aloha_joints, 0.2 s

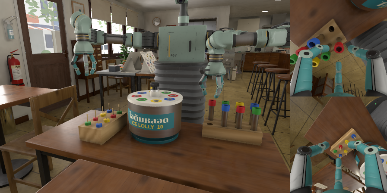R joints 101 71 -88 101 -128 125 68, 439 -439 1008, 0 1 -100, -16 99 0, 56, tips 0 -36 147, 31 18 147, -31 18 147. L joints 91 46 -95 138 -126 105 -42, 341 179 910, 0 0 -100, -19 -98 0, 56, tips 0 36 146, 31 -18 146, -31 -18 146. Torso joints 340. Base. Camera 1276 107 1129, -93 -26 -25, -27 96 -1
[1.584, 0.802, -1.655, 2.403, -2.202, 1.831, -0.732, 0.40, 0.000, 0.036, 0.146, 0.031, -0.018, 0.146, -0.031, -0.018, 0.146, 1.756, 1.241, -1.544, 1.765, -2.234, 2.177, 1.181, 0.39, 0.000, -0.036, 0.147, 0.031, 0.018, 0.147, -0.031, 0.018, 0.147, 0.340, 0.000, 0.000, 0.000]

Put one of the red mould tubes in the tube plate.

[1.535, 0.799, -1.687, 2.398, -2.261, 1.803, -0.715, 0.34, 0.000, 0.032, 0.146, 0.027, -0.016, 0.146, -0.027, -0.016, 0.146, 1.756, 1.240, -1.544, 1.765, -2.234, 2.177, 1.181, 0.40, 0.000, -0.036, 0.146, 0.032, 0.018, 0.147, -0.030, 0.018, 0.146, 0.340, 0.000, 0.000, 0.000]
